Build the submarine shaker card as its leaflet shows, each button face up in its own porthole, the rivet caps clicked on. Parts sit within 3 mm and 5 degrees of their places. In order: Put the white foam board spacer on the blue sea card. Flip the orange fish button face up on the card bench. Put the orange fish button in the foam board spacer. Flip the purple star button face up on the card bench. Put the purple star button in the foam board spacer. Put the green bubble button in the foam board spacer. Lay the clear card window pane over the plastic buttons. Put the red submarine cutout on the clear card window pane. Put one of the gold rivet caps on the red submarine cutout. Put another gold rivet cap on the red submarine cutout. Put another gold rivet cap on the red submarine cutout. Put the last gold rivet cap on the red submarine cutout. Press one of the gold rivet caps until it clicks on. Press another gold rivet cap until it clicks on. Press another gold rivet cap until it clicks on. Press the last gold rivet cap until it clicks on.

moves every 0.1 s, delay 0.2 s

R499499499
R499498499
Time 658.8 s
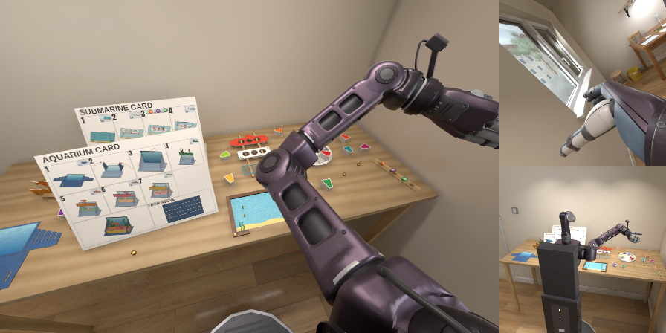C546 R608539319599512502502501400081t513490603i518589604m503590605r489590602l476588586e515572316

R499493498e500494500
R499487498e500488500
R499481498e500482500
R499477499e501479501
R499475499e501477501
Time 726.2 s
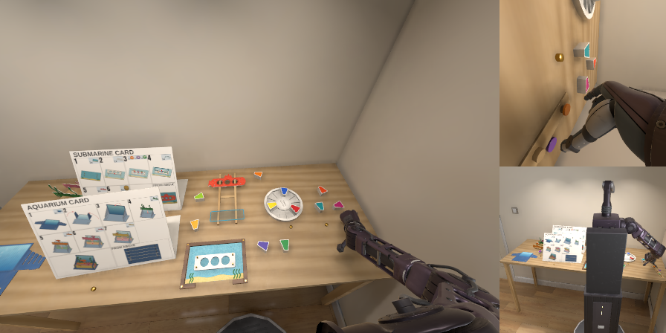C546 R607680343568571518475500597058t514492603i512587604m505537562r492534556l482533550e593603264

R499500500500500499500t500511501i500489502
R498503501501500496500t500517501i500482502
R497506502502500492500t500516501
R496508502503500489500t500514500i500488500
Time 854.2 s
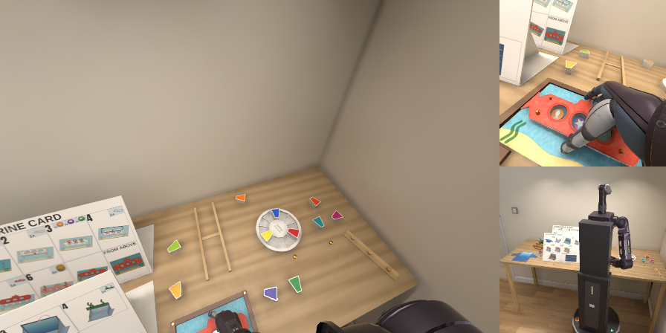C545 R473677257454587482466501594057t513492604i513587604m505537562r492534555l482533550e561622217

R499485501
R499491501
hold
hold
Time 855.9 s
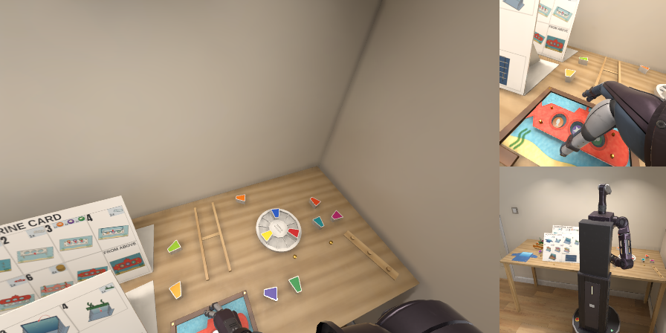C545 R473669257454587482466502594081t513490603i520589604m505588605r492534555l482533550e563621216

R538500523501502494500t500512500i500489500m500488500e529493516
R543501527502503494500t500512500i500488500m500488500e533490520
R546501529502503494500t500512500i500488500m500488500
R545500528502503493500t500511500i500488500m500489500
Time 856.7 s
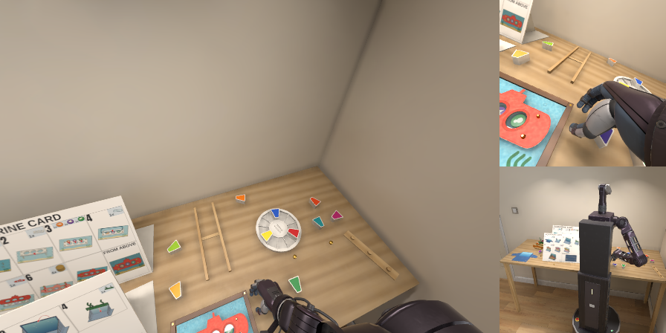C545 R506669277467594489473502596027t513519605i520560605m505559605r492534555l482533550e584613227

R545500529502503494500t500502500i500499500m500499500
R545501528502503494500t500506498i500497499m500497499r500500499e523476519
R545501527502504493500t499500500i500500501m500500501r500500501e521476519
R545500528502504493500t500499500m500501500r500500501
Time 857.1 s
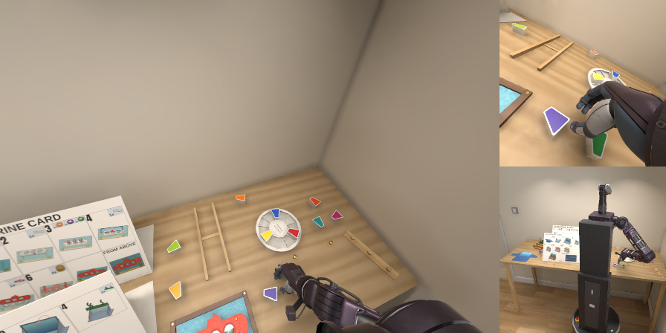C545 R525669288474596492477502597022t513522604i520557605m505556605r492534555l482533550e595604234

R545500528501503493500t500498501i500501500
R545500528502503493500
R546500528502504493500
R546500528502504493500r500500499
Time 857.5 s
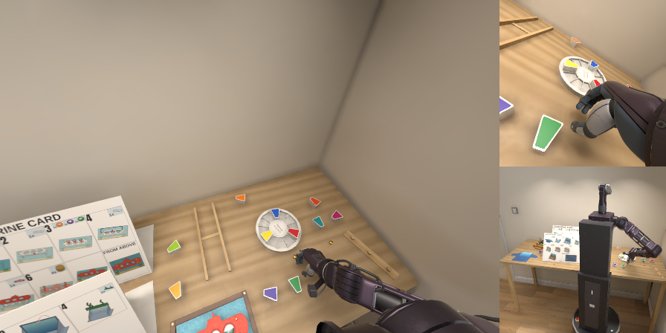C545 R545669299484599495482502598022t513522604i520556605m505557605r492534556l482533550e603594242

R545500528502503493500
R544501528502503493500
R541502526501503494500
R535504521501502495500
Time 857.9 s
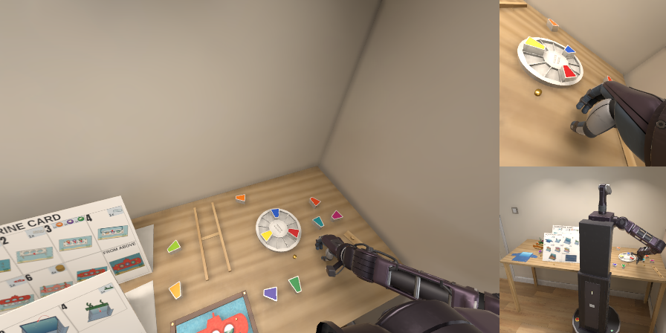C545 R565669311493600499487501599022t513522605i520556605m505557605r492534555l482533550e607586248

R526506515501501497500
R515506509
R506504504
hold
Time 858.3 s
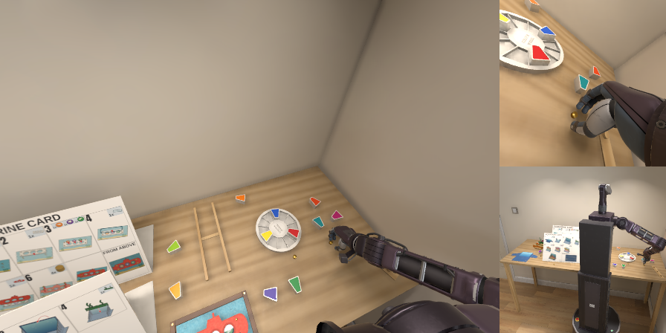C546 R578671319498600500490500599022t513522605i520556605m505557605r492534555l482533550e608583252

hold
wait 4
R499499499
hold
hold
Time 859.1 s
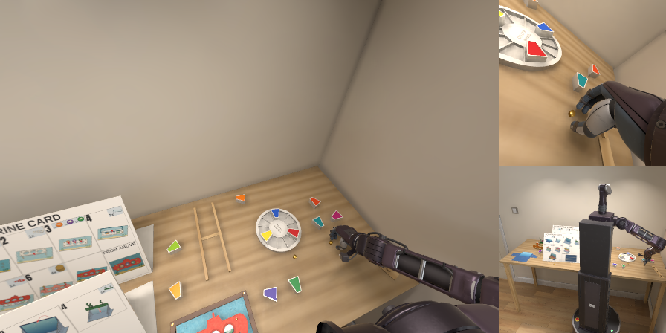C545 R579672320498600500490500599022t513522605i520556605m505557605r492534555l482533550e607584253

hold
R498507506
R496514512
R496516511
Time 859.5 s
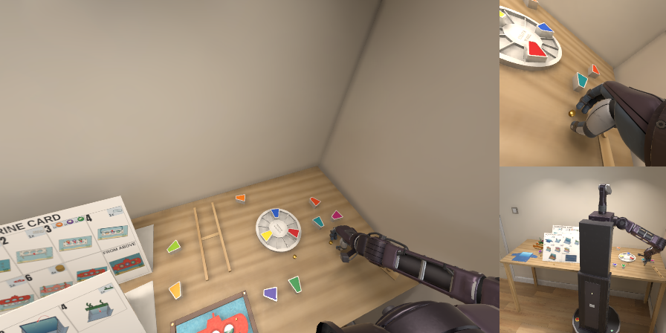C545 R579672320498600500490500599022t513522605i520556605m505557605r492534555l482533550e608584253

R497514505
R498508501
hold
hold
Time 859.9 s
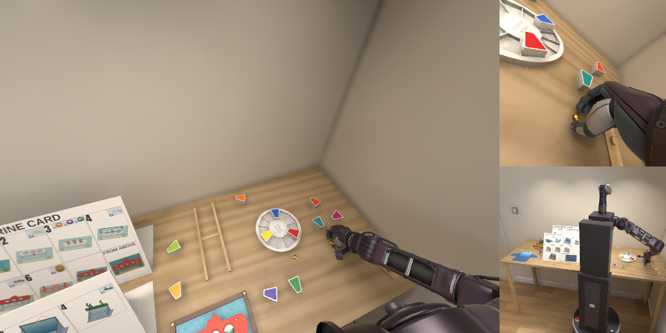C546 R578678323498600500490500599022t512522605i520556605m505557605r492534555l482533550e604590255

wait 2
Rt500505500i500496500m500496500
hold
Rt500506500i500496500m500496500
R500502500t500507499i500496500m500495500
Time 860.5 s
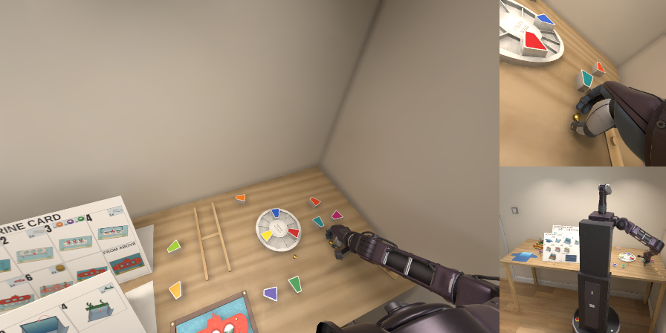C545 R578678323498600500490500599020t512522605i520555605m505555605r492534555l482533550e604590255

Rt500507499i500496500
Rt500507499i500496500m500495500
Rt500506500i500496500m500495500
Rt500501500i500501500m500495500
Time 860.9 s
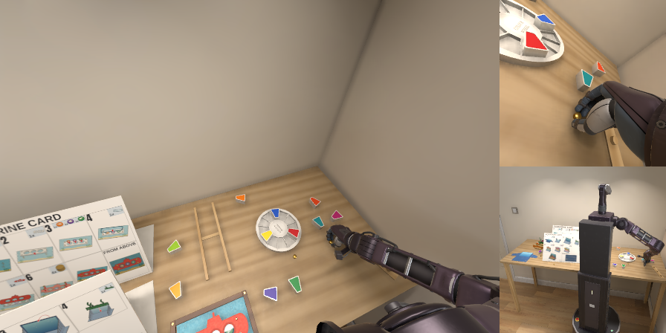C545 R579678323498600500490500599010t512527605i520550605m505550605r492534555l482533550e604590255

Ri500501500m500497500
Rt501508498i499496499m500498499
Rt501515495i499493498m500497497r500500498l500500498
Rt502519493i499492497m500495496l501500498
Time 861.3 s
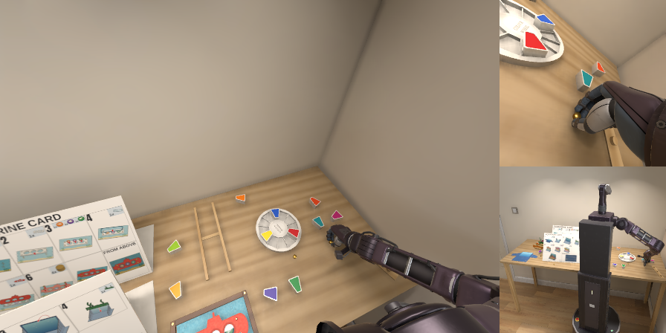C545 R579678323498600500490500599008t512527605i520550605m505546606r492534555l482533550e604590255

Rr500500497
Rt502516494i498492497m499495498l501501498
Rt502515495m499496499r500500498
Rr500500498l500500498
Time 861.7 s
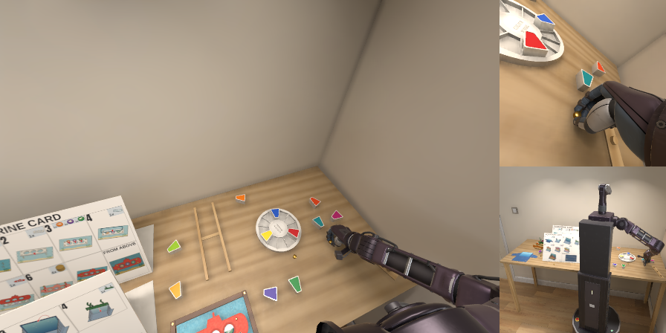C545 R579678323498600500490500599003t512531604i521549605m506545603r492534553l483533548e604590255

hold
R498494499500499500500t503514495r500500498l500500498
R495481497500497500500
R489470493500494500500t503511496i498490497m500498499r500500498l500501498
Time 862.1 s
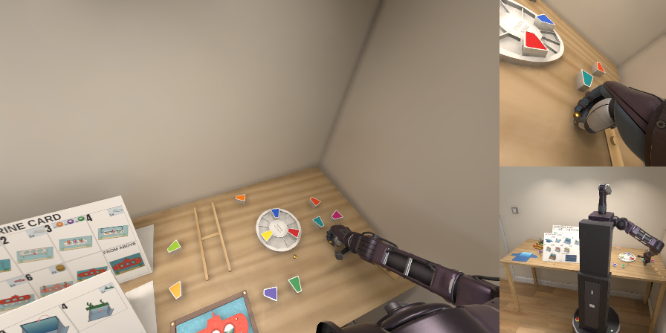C545 R579678323498600500490500599003t511531604i520549605m505544604r492534551l482533546e604590255

R481467486500489500500t503509497i498491497m500499500r500501498
R475475481500484500500t503510496i498490496
R471488478500482500500t503512496i498489496m500498499l500501499
R469497477500481500500t503514495m500497498r500501499
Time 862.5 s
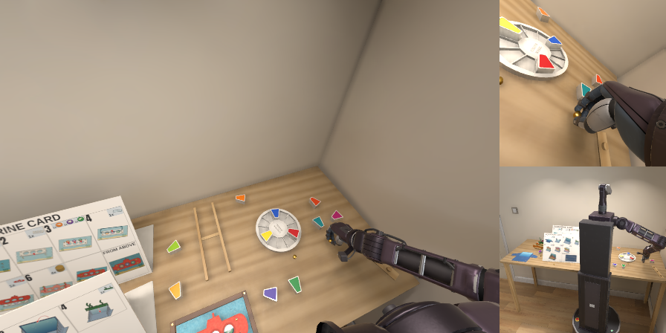C545 R573667319498600500478500598003t512531604i520550606m505544604r492534548l482534544e608581255

R468500476499481500500t503512496i498490496m500498499
R468500476499481500500t502509498i498491497m501500500
R468500476500480500500i498490496r499501499
R467500476500480500500t503509497
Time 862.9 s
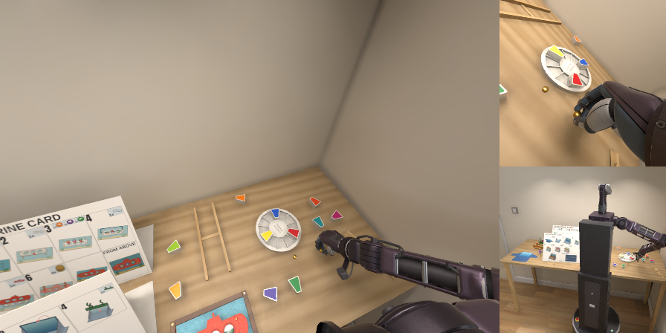C545 R561665309499600499453500588003t512531604i521550606m505544604r492535547l482535543e610577256

R468500477500481500500
R468500477499481501500
R468500476499481501500
R468500476500481500500
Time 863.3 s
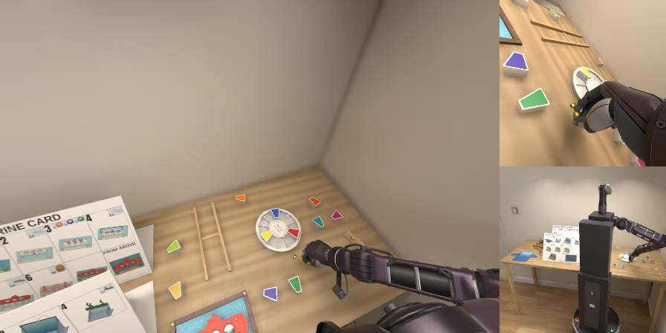C545 R547665300499600499430500571003t512531604i521549605m506544604r491536547l482535543e609579257

R468500476500481500500m499500500
R468500476500481500500
R468500476499481500500t503510497
R468499476499481500500
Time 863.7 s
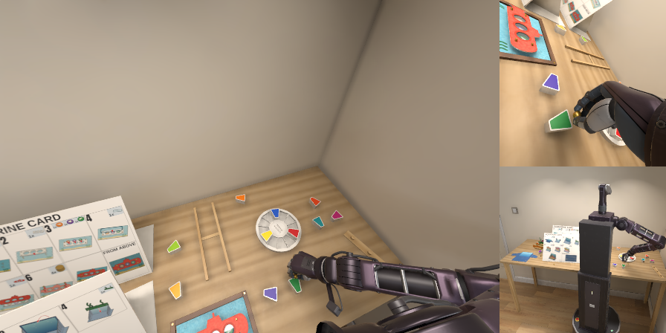C545 R535665290499600499413500550003t512531604i521549605m505544604r491536547l482535543e607583260

R468499477500480500500
R468500476500480500500t503511496i497490496
R468500476500481500500e484518514
R468500476499481500500e482519515
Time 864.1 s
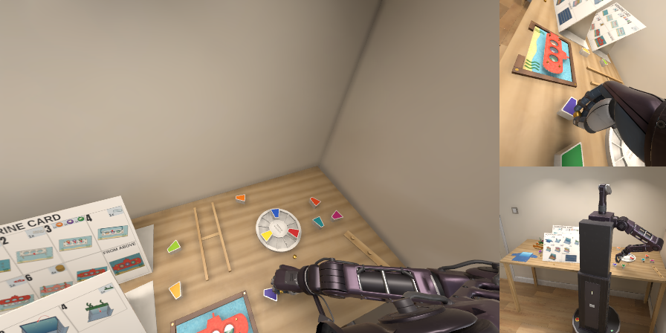C545 R522665280500600499403500524003t512531604i521549605m505544604r491536547l482535543e603590263

R468500477500481500500t503512496i498489496
R468500476500481500500i498488496
R468499476500481500500
R469503477499482500500
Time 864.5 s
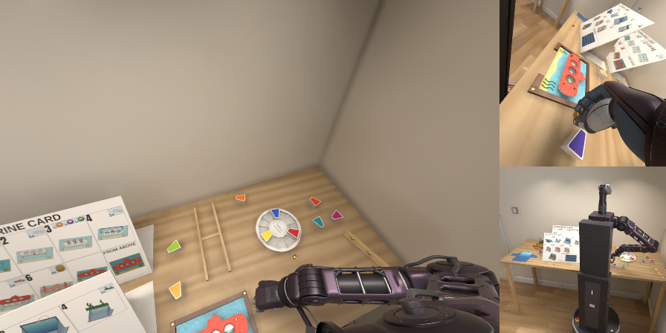C546 R509665270500600499400500496003t512531604i521549606m505544604r491536547l482535543e595598268

R470509478499483500500
R475514482500487500500
R482516487500492500500t505512496i496488495m500499500
R489513492500496500500t505513496i496487495
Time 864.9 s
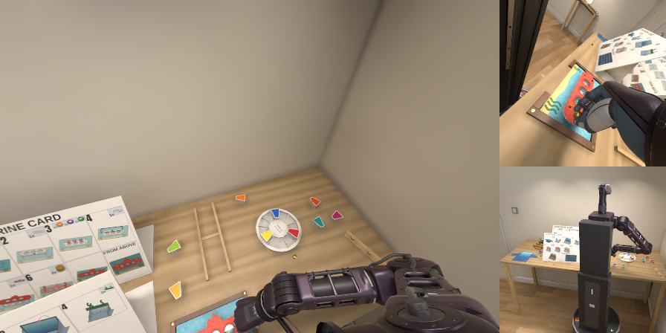C546 R496668261500600498404500471003t512531604i521549606m505544604r491536547l482535543e584608273

hold
hold
hold
R499500500
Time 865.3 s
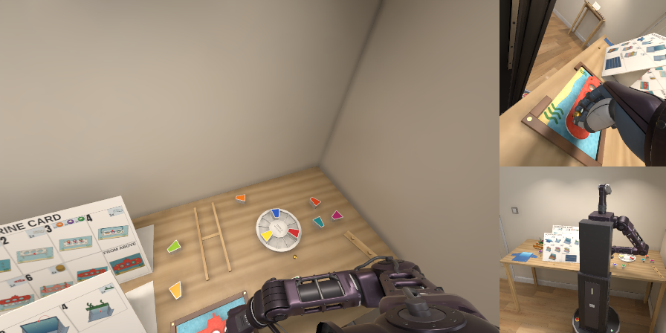C545 R493672258501600499406500466003t513531604i519550606m505544604r491536547l482535543e578613274

hold
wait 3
Rt502513495
hold
hold
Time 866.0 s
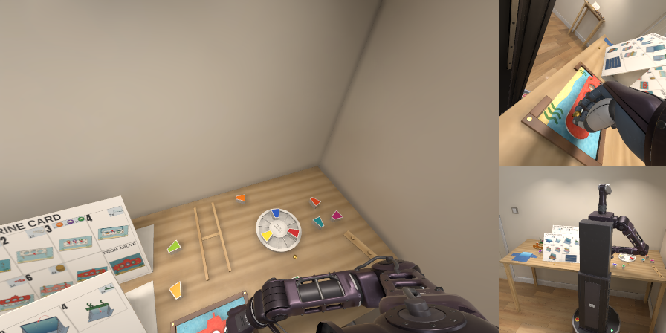C545 R493672258500600499406500466003t513531604i519550606m505544604r491536547l482535543e578613274

R498500499
R497500499t503508498i499489496m501502501
R497501498
R498502499t503509497
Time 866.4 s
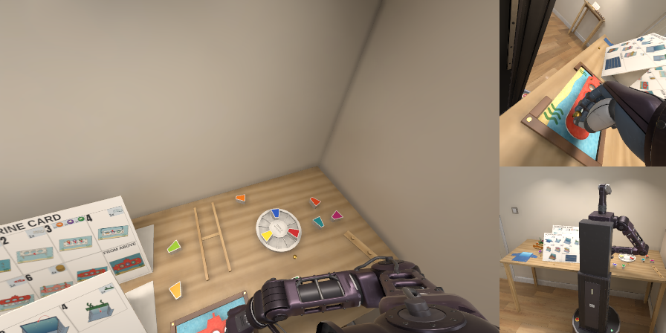C545 R492672258500600499406500466003t512531604i519550606m505544605r491536547l482535543e577613273

R499503500i498490496
R499503500
R499503500
R499503500
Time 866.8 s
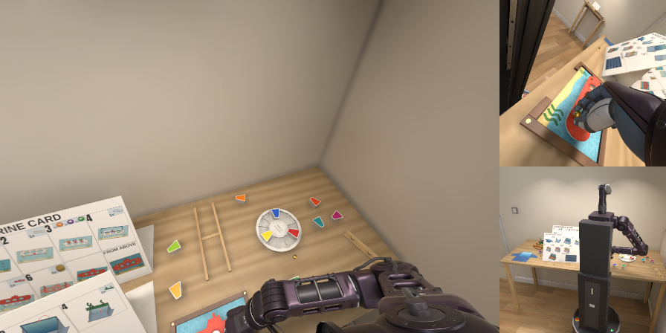C545 R492673258500600499406500466004t512531604i521549606m505545605r491536547l482535543e577613273

R499503500
Rt504510497m500499499
hold
hold
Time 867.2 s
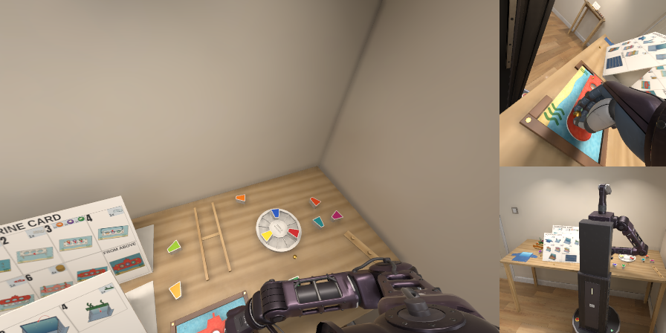C545 R492674258500600499406500466004t512531604i521549606m505545605r491536547l482535543e576614273

Rt502505498i498495498
Rt499500500i500499500m500500501
Rt500498500i500502500m500503501
Rt500496500i500504500m500505500
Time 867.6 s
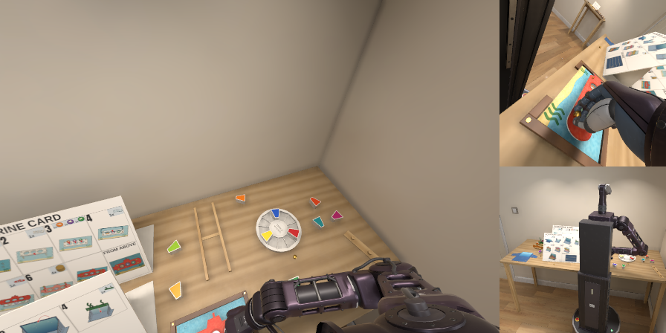C545 R492674258500600499406500466004t512530604i520550606m505544604r491536547l482535543e576614273

Rt500492500i500508500m500512500r500500501l500500501
Ri499506500m500511500r500498505l501498503
Rt501496500i499503499m500506500r500499504l500499503
Ri499500499r501498504l501498503
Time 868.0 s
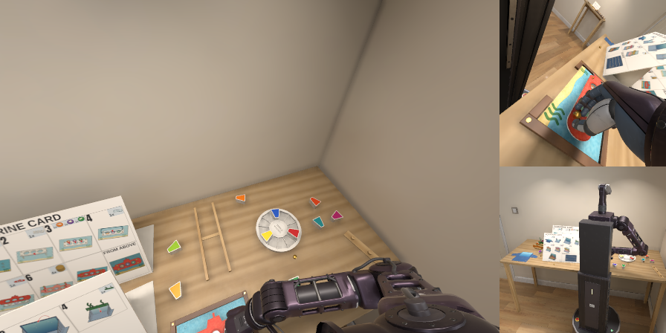C545 R492674258500600499406500466017t512524605i521556606m505553605r491536547l482535543e576614273

Ri500499500r500500504l500499504
Rr500500504
hold
Rt500501500l501500501
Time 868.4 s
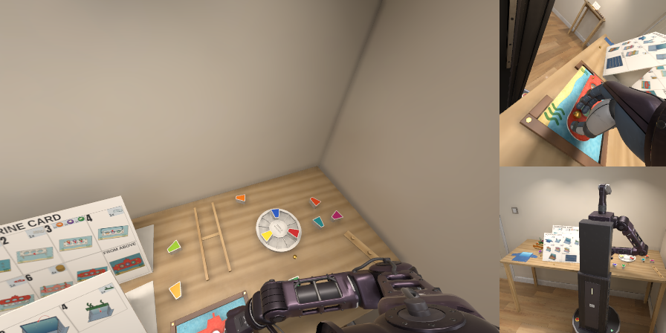C545 R492674258500600499406500466022t513522604i520557605m505556605r492534553l482533548e576614273

hold
R501494501t499500500
R504483504t500499500
R511477512500499500500
R521480524500497500500
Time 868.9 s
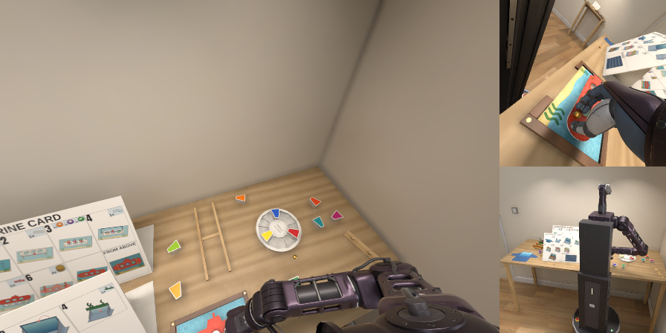C545 R492673258500600499406500466021t513523604i520556606m505556605r492534555l482533550e577613273

R529488532499495500500
R533495537499494500500
R534499537500494500500
R534500538500495500500
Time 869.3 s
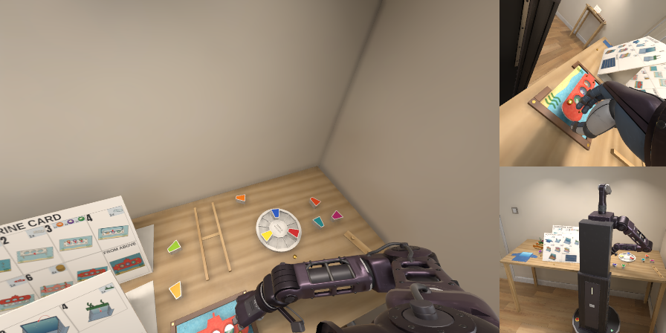C545 R500665266500600498407500462022t513522604i520556606m505556605r492534555l482533550e584604280

R534500537500495499500
R534500537500494499500
R534500537500494500500
R534500536500494500500
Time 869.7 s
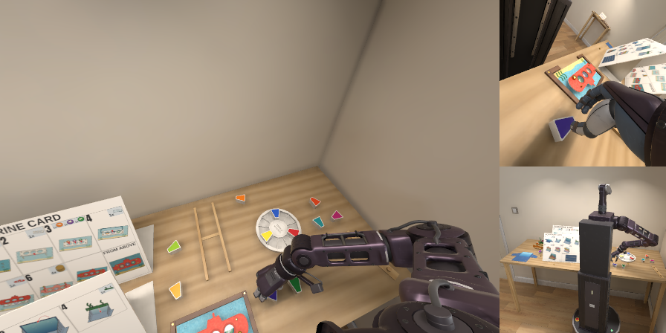C546 R515665282501600498410500455022t513522604i520556606m505556605r492534555l482533550e591591284

R534499536500494500500
R534499537500494500500
R532503535500494500500
R529511531500495499500
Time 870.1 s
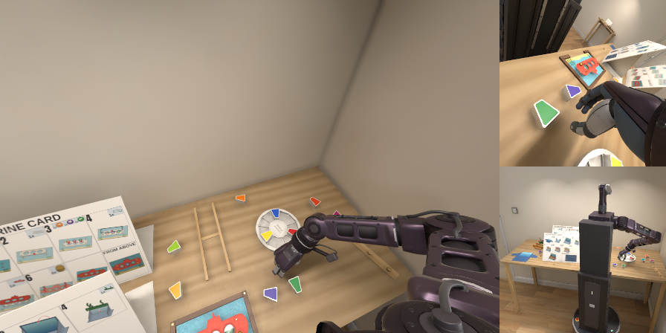C546 R530665297501600498415500448022t513522604i520556606m505556605r492534555l482533550e595585285

R522515524500497499500
R514516515501498499500
R507512507
R502506502
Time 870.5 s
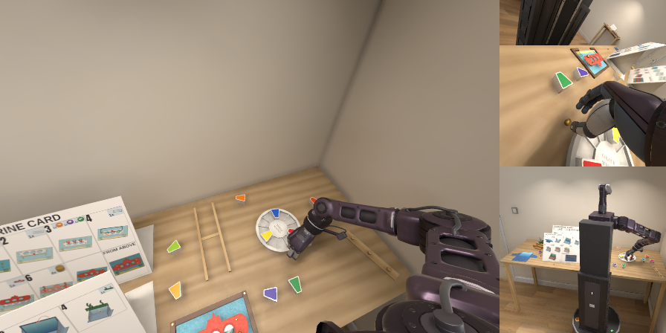C546 R542669310501600498418499442022t513522604i520556606m505556605r492534555l482533550e593586287

R500501500500500500500
hold
hold
hold
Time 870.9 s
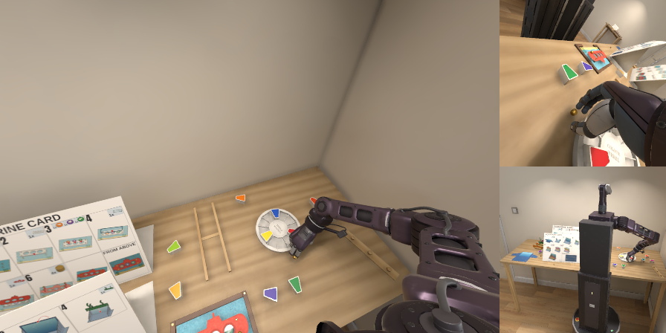C546 R544672312501600498419500442022t513522604i520556606m505556605r492534555l482533550e591588287

R494503496
R489508493
R489511492
R492511494
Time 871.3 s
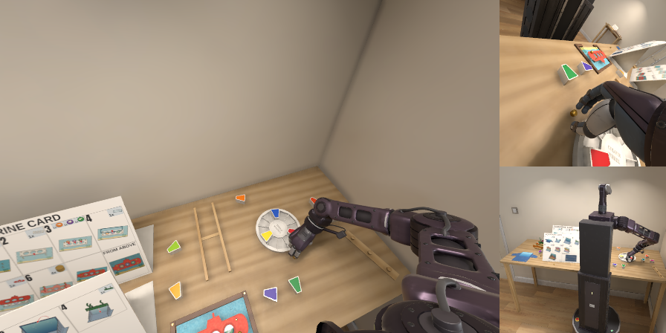C546 R543673311501600498419500442022t513522604i520556606m505556605r492534555l482533550e591588287

R496510497
R498509499
R498506499
R499502499
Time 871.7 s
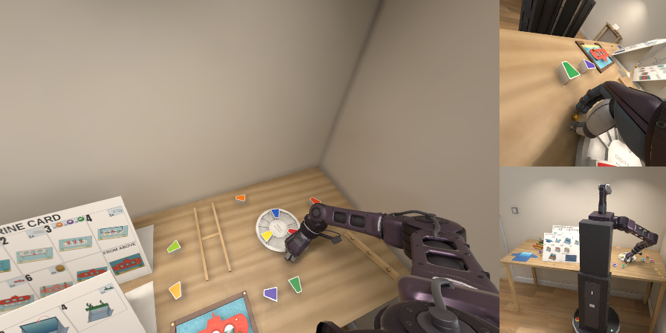C546 R540677309501600498419500442022t513522604i520556606m505556605r492534555l482533550e589591287

Rt500501500i500501500
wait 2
Rt500505500i500495500m500496500
hold
Rt500506500i500494500m500496501
Rt500506500i500494500m500496501
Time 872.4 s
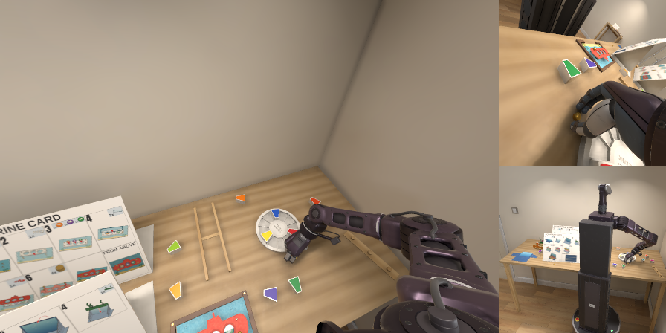C546 R540678310501600498419500442021t513522605i520556606m505555605r492534555l482533550e588592288

Rt500506500i500494500m500495500
Rt500507500i500494500m500494500
Ri500495499m500494499
Rt500502499i499499499m500494500
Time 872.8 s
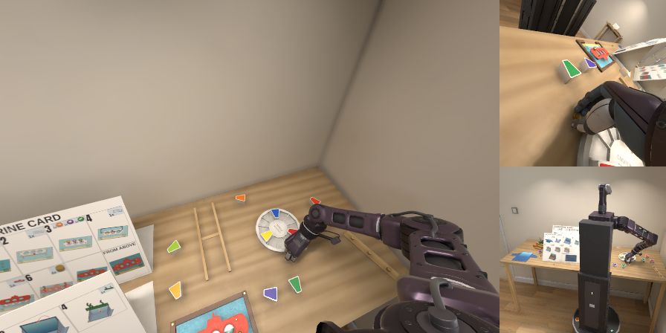C546 R540678310501600499419500442011t513526605i520548606m505550606r492534555l482533550e588592288

Rt500508498i499496499m500499499
Rt501514496i498493498m499497498r500500499l500501499
Rt502520493i498490496m499496496r500500498l500500498
Rt502520493m499495497
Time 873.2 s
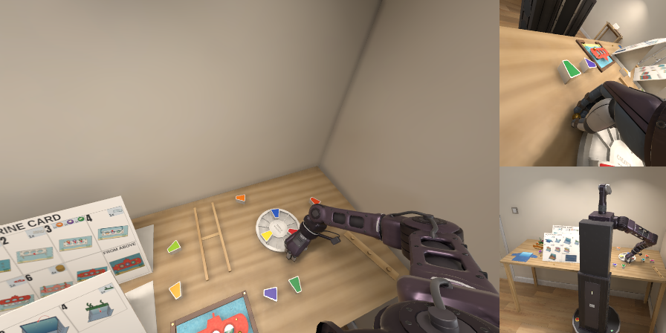C545 R540678310501600499419500442007t513526606i520547606m506545606r492534555l482533550e588592288

Ri497490496m500494497r500500498l501500498
Rr500500498l501500498
Rr500500498
Rr500500498l500500498
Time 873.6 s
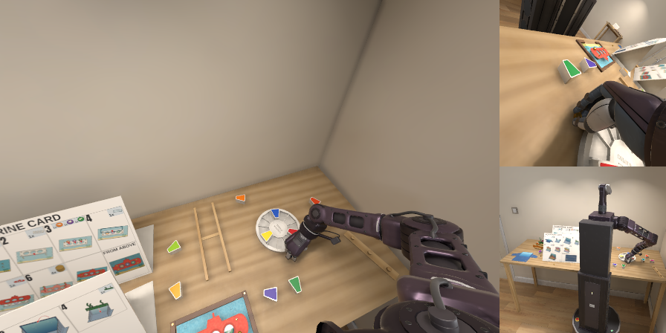C546 R540678310501600499419500442004t512529605i521546606m505545604r492534553l482533548e588592288

hold
R497494498r500500498l500500498
R495480496500502500500e510486500
R488470491500506500500t503517494i498488495r500501498l500501499
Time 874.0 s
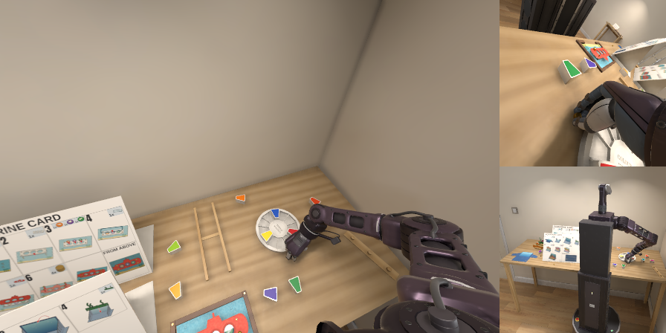C546 R540678310501600498419500442004t512529605i520546606m505545605r492534551l482533545e588592288

R479467482500510500500
R470476473500514500500
R463488467500517500500
R459497464500519500500i496490496r500501499l500501499
